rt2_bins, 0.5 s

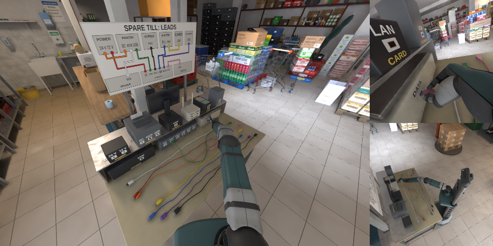R 919 -110 54, 70 46 -55, 52 -85 -5, 0, tips 13 35 124, 16 60 125, 6 38 71. Base. Head -3 39. Camera 25 168 770, 77 -4 -63, -5 -100 0

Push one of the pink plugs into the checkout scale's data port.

0 132 135 127 128 128 130 255 128 128 128 128 128 128 128 128 128 128 128 128 128 128
